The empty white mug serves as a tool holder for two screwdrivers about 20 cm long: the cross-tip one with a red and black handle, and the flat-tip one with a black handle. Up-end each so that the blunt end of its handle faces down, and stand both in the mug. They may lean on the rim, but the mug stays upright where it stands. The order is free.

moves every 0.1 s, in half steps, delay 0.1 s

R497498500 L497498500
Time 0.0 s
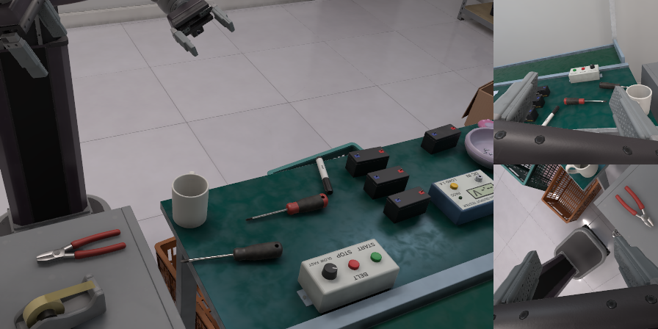C538 R424623479533592523488528405094e373521502 L495643547556510417422541452094e493578610

R497502500 L497500500
R497508500e500510500 L498508501e500510500
R497518503e498520501 L498518501e500520500
R497526503e498528501 L497526500e500528500
R498536501e500536500 L497534500e500536500
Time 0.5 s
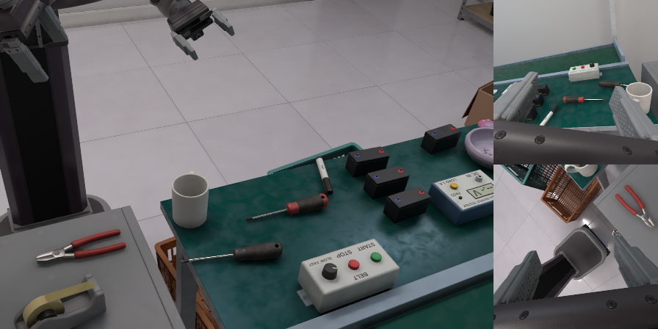C538 R424627479532592523488528405094e373525502 L495647547556510417422541452094e493582610

R497544500e502544499 L497542500e500544500
R497550500e503548497 L497550500e500552500
R497550500e503548497 L498550501e501552502
R498548501e502546499 L498546501e501548502
R498544501e500544500 L497542500e500544500
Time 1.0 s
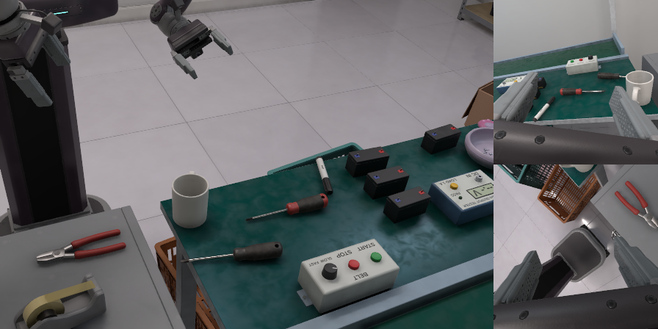C538 R424640479532592523488528405094e373537501 L496660547556510417422541452094e493595610

R496540501e500542500 L496540501e500542500
R497536500e498540501 L498536501e498538501
R497538500e500542500 L498538501e500540500
R498542501e500542500 L497542500e500544500
R498540501e500542500 L497540500e500542500
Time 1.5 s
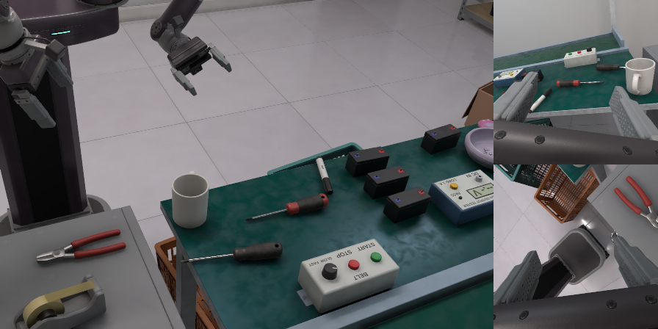C538 R424651479532592523488528405094e373549501 L495672547556510417422541452094e493607610

R498540501e500542500 L497540500e500542500
R497538500e498540501 L498538501e500540500
R496540501e500542500 L498540501e500540500
R497542500e500542500 L497540500e500542500
R497542500e500542500 L497540500e500542500
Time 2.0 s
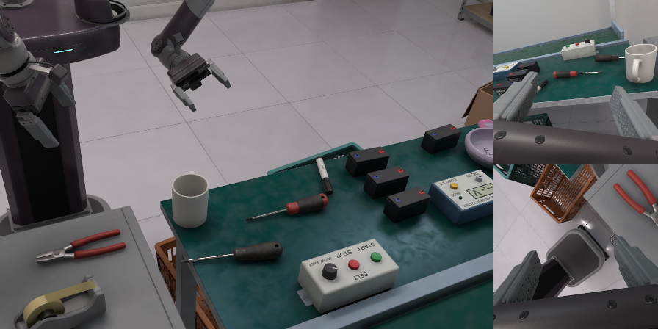C538 R424663479532592523488528405094e373560501 L495683547556510417422541452094e493618610

R498540501e500542500 L498540501e500540500
R498538501e498540501 L498538501e498540501
R498540501e500542500 L497538500e500542500
R497540500e500542500 L497540500e500542500
R497540500e500542500 L498540501e500542500
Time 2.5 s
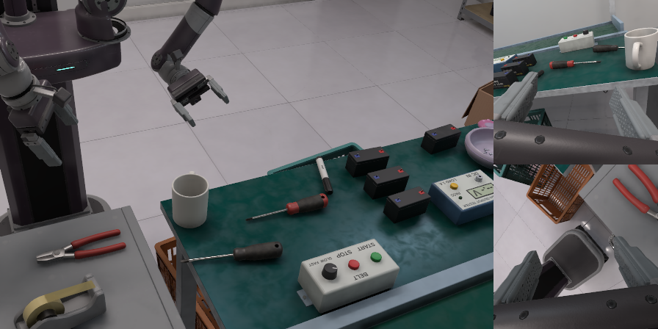C538 R424675479532592523488528405094e373572501 L495696547556510417422541452094e493629610

R497540500e500540500 L498538501e500540500
R498538501e500540500 L497536500e500540500
R498534501e498538504 L497532500e500534500
R497526500e495534507 L498526501e499528498
R497516500e495522504 L498518501
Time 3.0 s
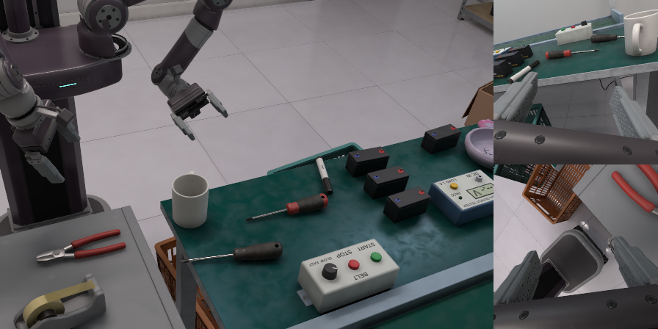C538 R424684479532592523488528405094e373582502 L495704547556510417422541452094e493639610

R497506500
hold
hold
hold
L512478480511494507460
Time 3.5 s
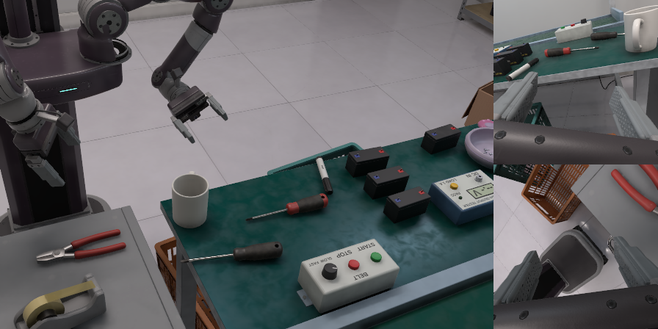C538 R424685479532592523488528405094e373583502 L495705547556510417422541452094e493640610

L526460459520486515460
L528458449522482518460
L530466448522480518480
L530472451521478517500e462398341
L531478452521474517500e428398350
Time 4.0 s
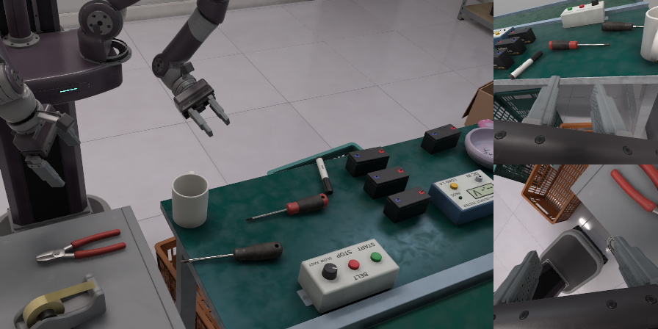C538 R424685479532592523488528405094e373583502 L504697535564535431423538448042e494614573

L532482454518470516500e412408371
L532486454515468516500e409424393
L534492452513466516500e417440413
L535496454510464515500
L533500455507462515500
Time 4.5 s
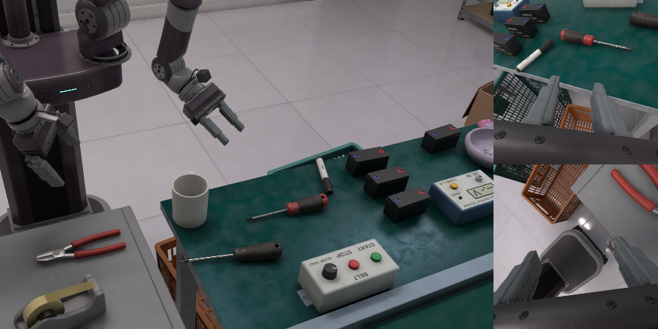C538 R424685479532592523488528405094e373583502 L514694521575553460437535430042e473595546

L532504454505460516500
L531506452504458515500
L531508452500458513500
L531512452496456514500
L530514451493456513500
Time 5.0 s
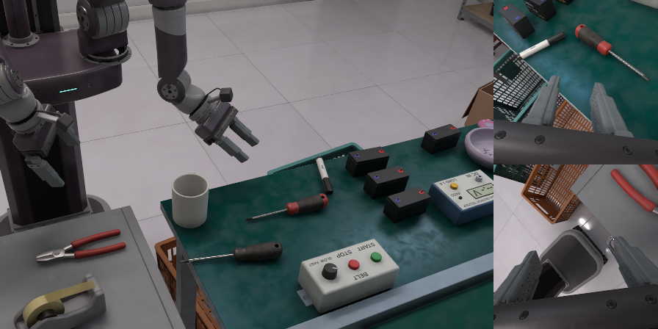C538 R424685479532592523488528405094e373583502 L523697509577562487462529412042e464594533

L528516449492454512500
L528518452489452512500
L525520452484452513500
L522520451482452512500
L521520452480452513500
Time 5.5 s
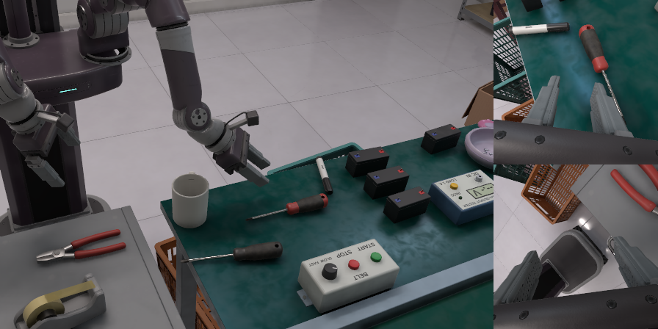C538 R424685479532592523488528405094e373583502 L531702495570571512500516401042e466605522

L516522453478454515500
L512520454477454516500
L506516459478458515500
L500508474485474510500
hold
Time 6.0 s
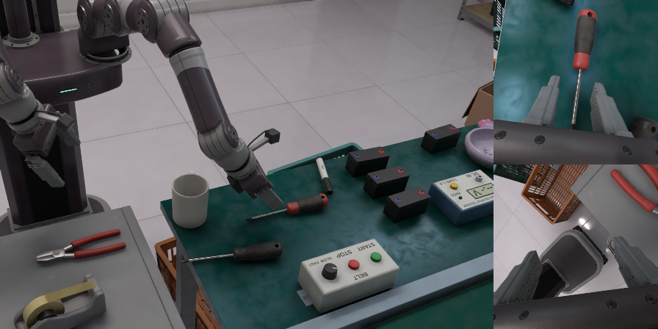C538 R424685479532592523488528405094e373583502 L534707484553582522536501407042e470619517

hold
hold
hold
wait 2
L497496503
hold
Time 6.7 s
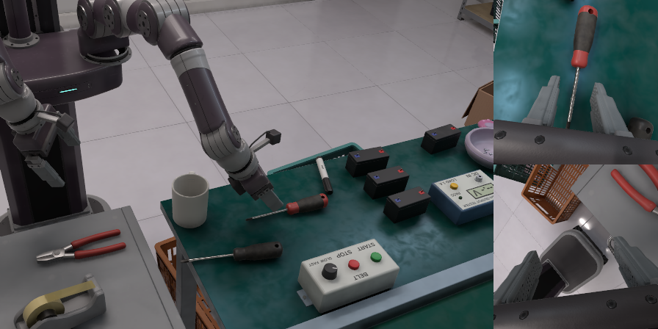C538 R424685479532592523488528405094e373583502 L534707484553582521537500407042e470618517

hold
hold
L504518502500502500484
L510538502500504500500
L514542504
L514532504
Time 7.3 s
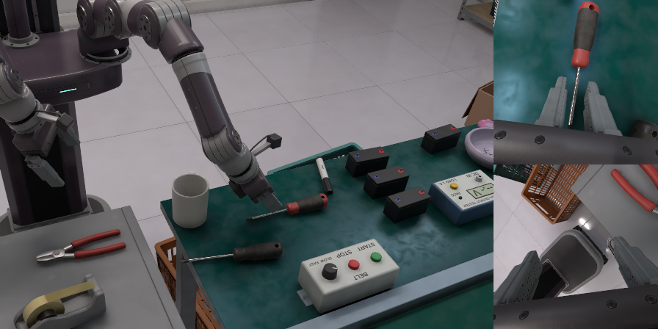C538 R424685479532592523488528405094e373583502 L535712484553582520535501406026e472623517

L511520504
L507512505
L503506503
hold
L498498501
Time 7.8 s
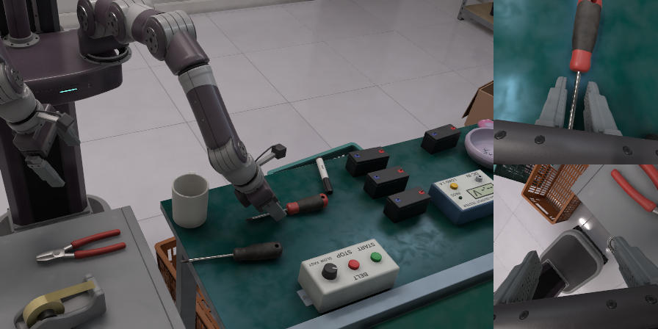C538 R424685479532592523488528405094e373583502 L538717485553582520535500406026e474627516

hold
L498496501499500498474
hold
hold
hold
L498492501503502500500
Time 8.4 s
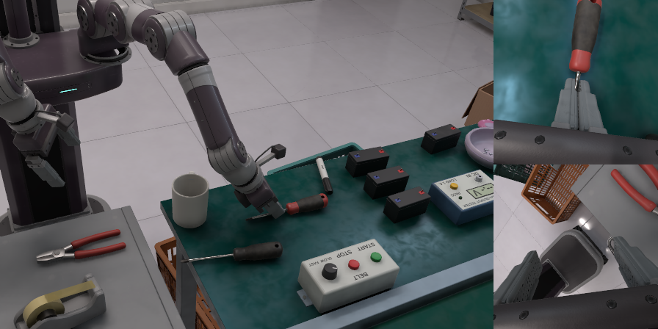C538 R424685479532592523488528405094e373583502 L538717485554582520535500406005e474626517

L494466502508514501500
L488436502513530500500
L481428502521544501500
R497498503 L477434503528554500500
L473444504530558499500
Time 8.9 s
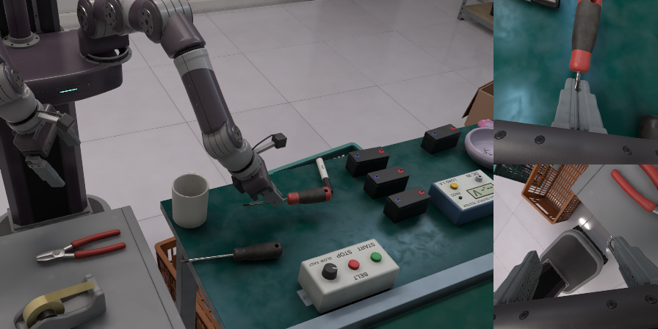C538 R424685479532592523488528405094e373583502 L536705485558580515509512401005e469613520

L471446503533560499500
L470450504534558498500
L468454505533556497500
L467456506535556495500
L465456505535556495500
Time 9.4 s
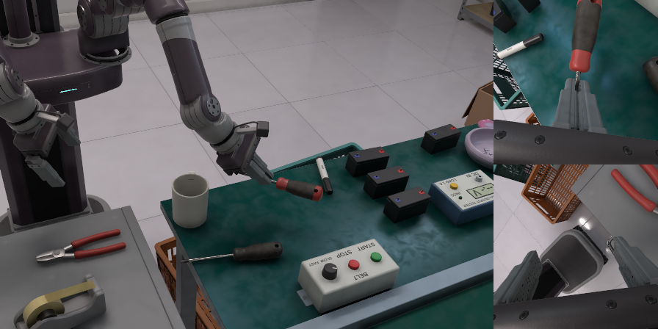C538 R424685479532592523488528405094e373583502 L528692486565576505458541419005e462598525

L465458505535556492500
L465462505535556492500
L465464505537556491500
L463464504537556491500
L463464504535554490500
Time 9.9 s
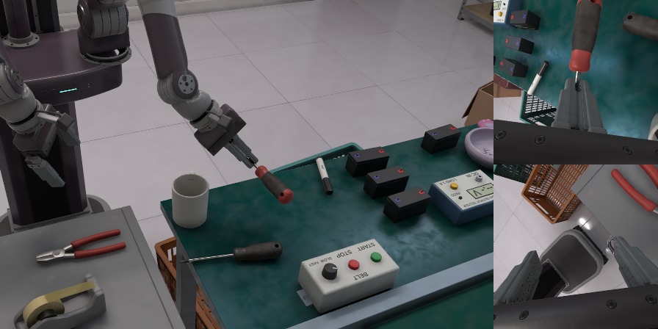C538 R424685479532592523488528405094e373583502 L519682487569572493430565470005e454587531

L464466506536554487500
L464468506537554486500
L463468504537554486500
L464468503536552484500
L464468503536552481500
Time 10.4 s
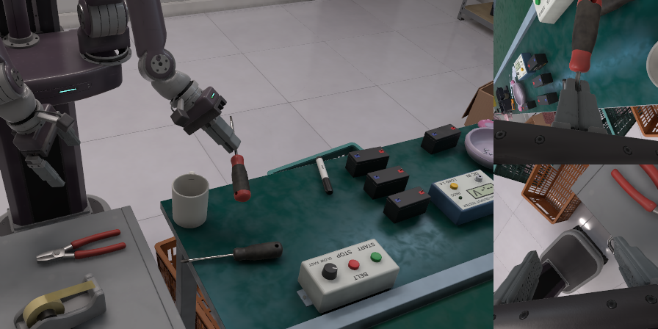C538 R424685479532592523488528405094e373583502 L509673488571568480439573530005e447579539

L463470504536552481500
L463470504535552480500
L465472505535550477500
L465472505535550477500
L466474502534550475500
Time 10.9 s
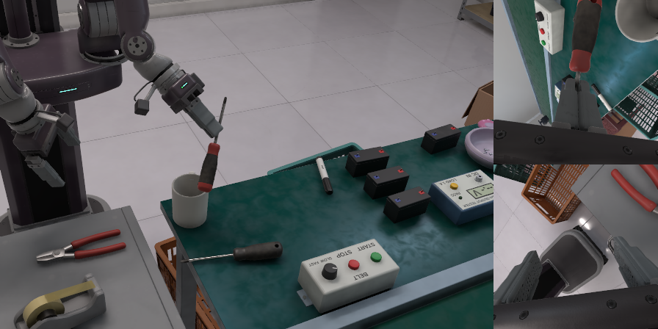C538 R424685479532592523488528405094e373583502 L499666488570563467479562576005e440574547

L466474502534550472500
L467474503536548471500
L467474503535548470500
L470476504533548468500
L471478503532548467500e488494530
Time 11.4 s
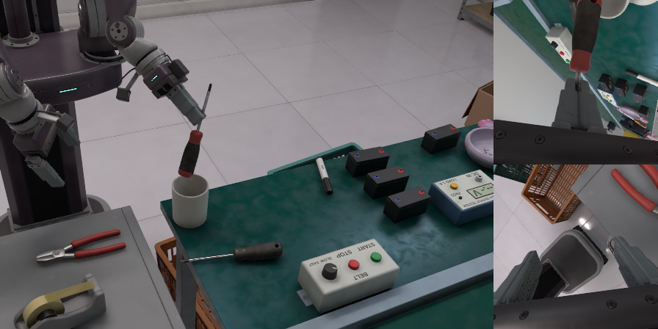C538 R424685479532592523488528405094e373583502 L490659489568558455532532589005e435570555

L476480502531546465500e490496529
L478482502529542466500
L487486500517526479500
L494494499505508493500
L498498501
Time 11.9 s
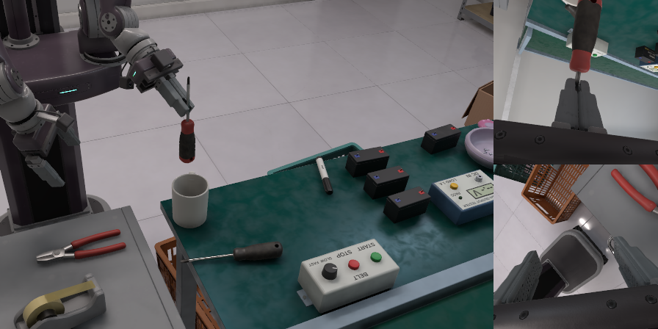C538 R424685479532592523488528405094e372584502 L485655489565553445565500576005e433569560

L498498501500500500500
L500498497
L510500474501500502500
L520508451
L518524449501500504500
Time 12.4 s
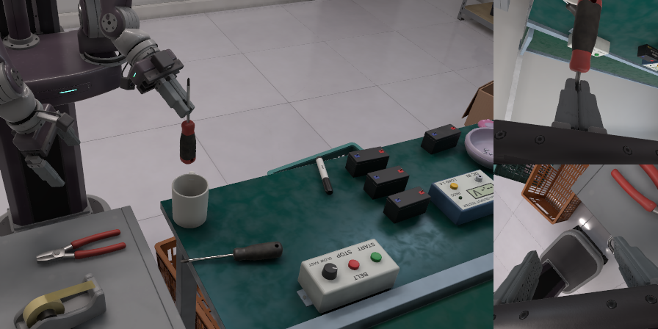C538 R424685479532592523488528405094e373584502 L487656485564554445565500576005e435571555

L512538464501500504500
L506548482
L502556493
L502566499
L503570497
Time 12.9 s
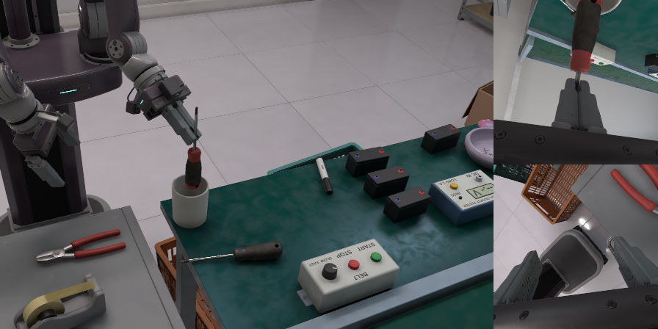C538 R424685479532592523488528405094e372583502 L490669478563555446565500576005e441578541

L506564498
L506556498
L504544499
L501536502
L498522501
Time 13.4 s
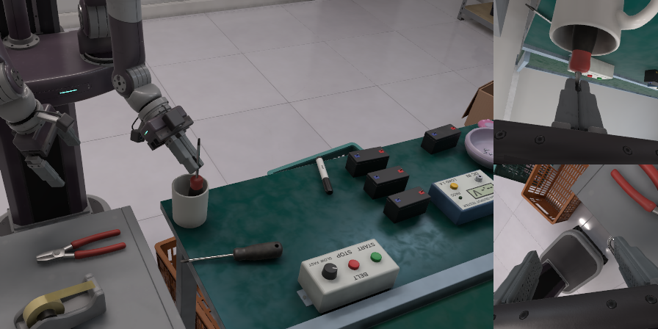C538 R424685479532592523488528405094e372583502 L492684477563555446565500576005e446588530

L498512501
L498504501
L498500501
hold
hold
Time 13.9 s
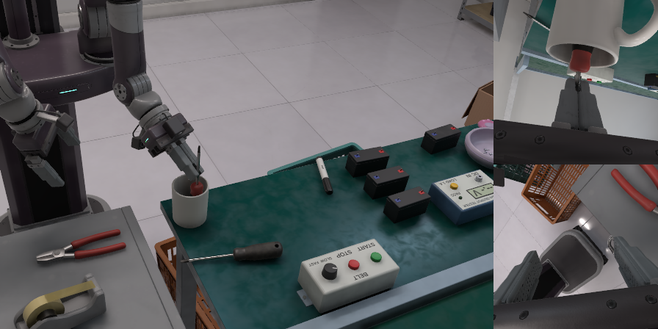C538 R424685479532592523488528405094e372584502 L492687477563555446565500576005e447589529

L498500501501500502537
hold
hold
hold
L485486510501500504500
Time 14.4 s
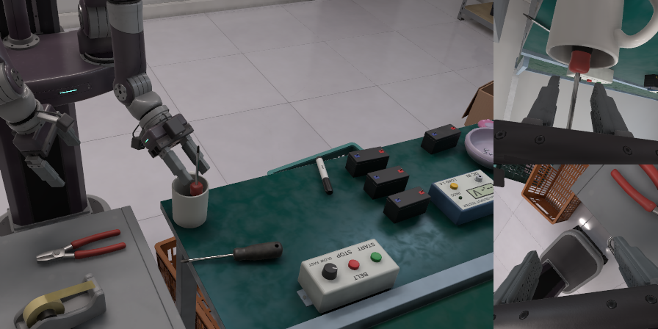C538 R424685479532592523488528405094e372584502 L492687477563556446565500576042e447589529

L460470524503498510500
L449460526508496519500
L455460511513492528500
L467466491515488534500
L480478478514486530500
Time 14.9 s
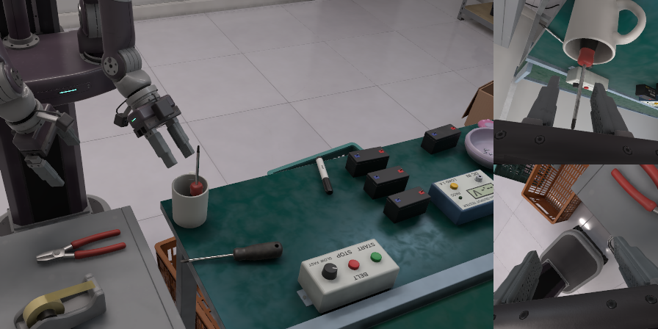C538 R424685479532592523488528405094e372584502 L482679480553571454559507580042e439578540

L486484470513484526500
L494490464512480521500
L501496456512474521500
L507508451514468517500
L515524445513460513500
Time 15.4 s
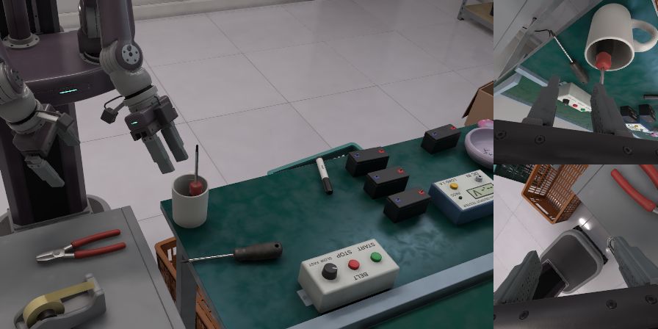C538 R424685479532592523488528405094e372583502 L481677468546585474539507592042e440582533

L524540440512454506500
L535556441509452498500
L541568446505452493500
L542576453504456489500
L543580461502464486500
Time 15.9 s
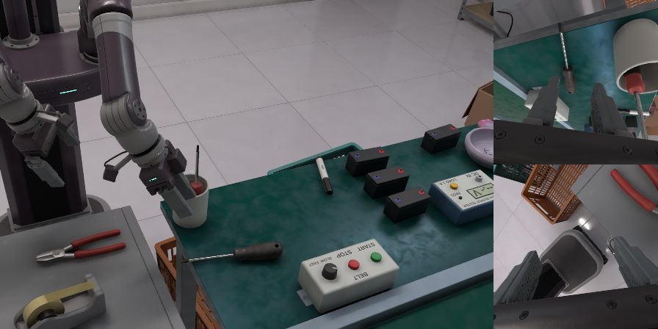C538 R424685479532592523488528405094e372583502 L491693452551586503497499600042e445610510

L539578469499472486500
L531566478498478488500
L518536491
L507510499497496497500
hold
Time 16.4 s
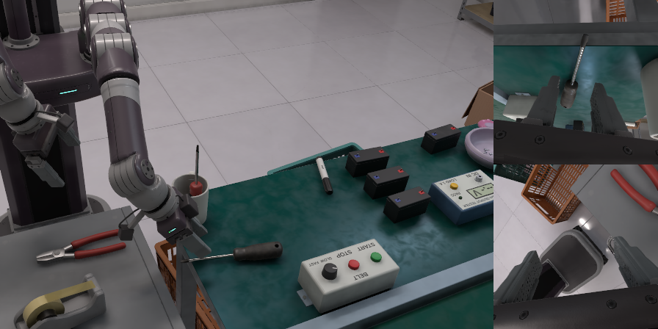C538 R424685479532592523488528405094e372583502 L497707447555582512480499598042e448633502

hold
hold
hold
L519516505499502498484
L537532508499504498500
L540538511500504500500
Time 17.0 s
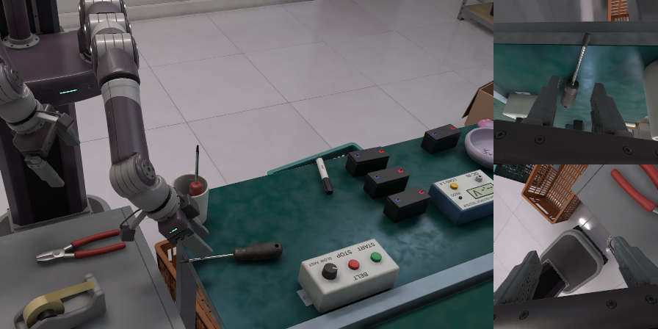C538 R424685479532592523488528405094e372583502 L501710448556582511481500598026e450636502

L532532508
L522524505
L514518504
L508508504
hold
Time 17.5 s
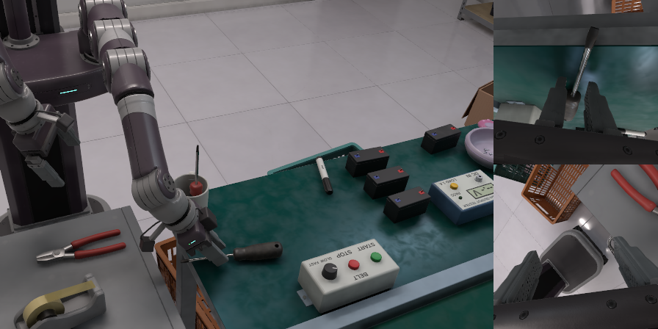C538 R424685479532592523488528405094e372583502 L507717449556582510482500598026e453642503

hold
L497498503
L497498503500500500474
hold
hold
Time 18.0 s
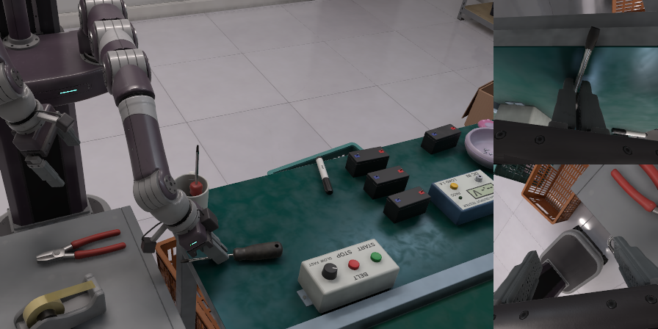C538 R424685479532592523488528405094e372583502 L507717449556582510483500598005e453642503

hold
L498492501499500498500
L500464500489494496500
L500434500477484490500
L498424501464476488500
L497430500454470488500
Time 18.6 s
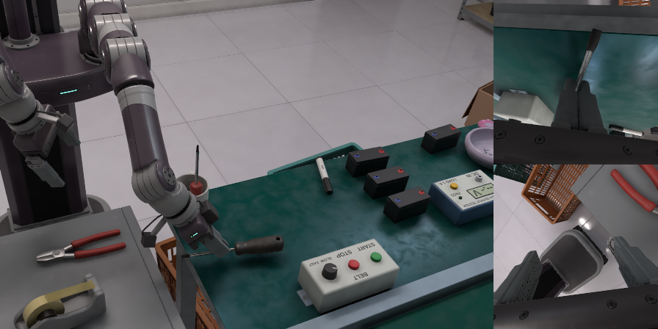C538 R424685479532592523488528405094e372583502 L507707448560580503473517595006e452628505

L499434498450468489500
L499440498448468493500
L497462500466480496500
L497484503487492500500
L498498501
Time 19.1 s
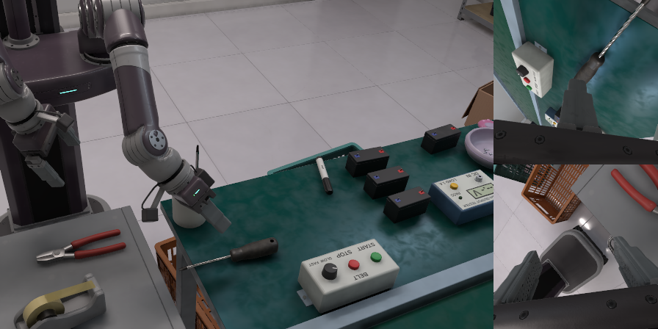C538 R424685479532592523488528405094e372583502 L507695448566575490457548576000e450614509

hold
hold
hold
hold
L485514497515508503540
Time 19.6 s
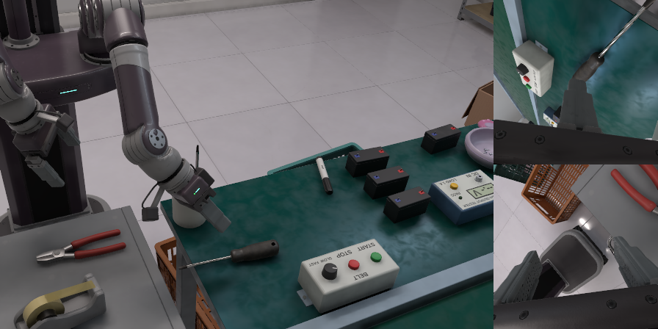C538 R424685479532592523488528405094e372583502 L507695448566575490456548576000e450614509

L471532493531516506540
L467536491536520507540
L468532492537520508515
L468532492536520510500
L468534492533520509500
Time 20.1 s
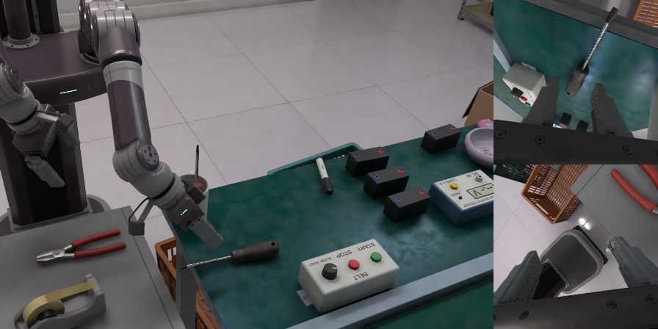C538 R424685479532592523488528405094e372583502 L500703445560580503467521592042e448628503

L481522495521512507500
hold
hold
hold
hold
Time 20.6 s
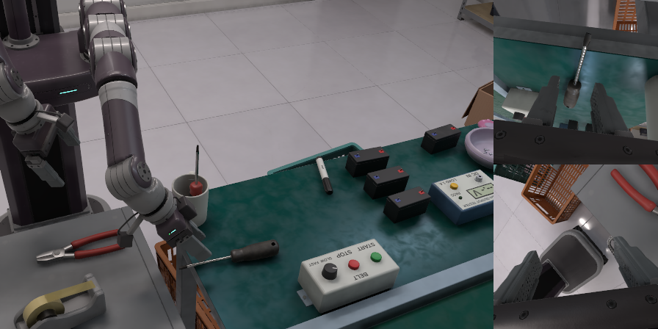C538 R424685479532592523488528405094e372583502 L497707444557582509473509596042e447635502

L518516509500502500480
L537532514
L540538514
L533534509
L525526508
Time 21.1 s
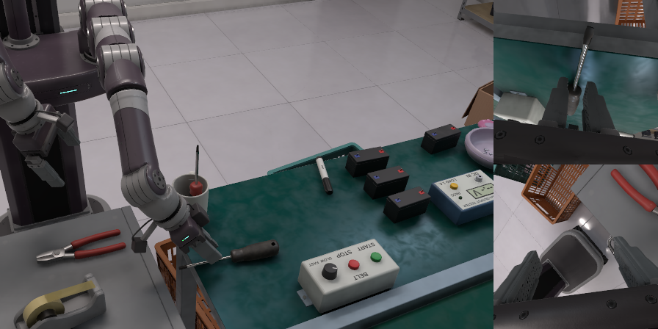C538 R424685479532592523488528405094e372583502 L505716447557582509474508596022e451641502

L515518506
L505508503
hold
hold
L500500503
L500502503500500500478
